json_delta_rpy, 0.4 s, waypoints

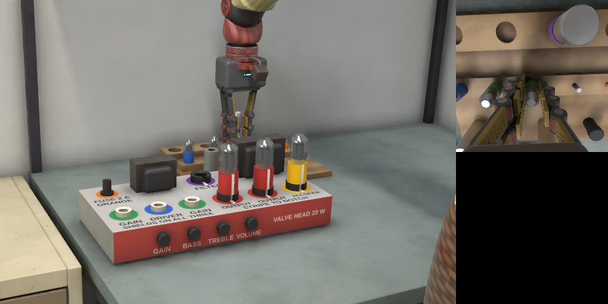R 845 6 47, -1 1 -100, 1 -100 -1, 19. Base. Camera -405 690 505, 84 -44 -32, -46 -89 3

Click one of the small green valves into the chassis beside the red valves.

{"arm": {"position": {"x": -14.0, "y": 10.8, "z": 58.3}, "grip": 0.08}, "base": {"forward": 0.0, "left": -0.1, "turn_left": 0.0}}
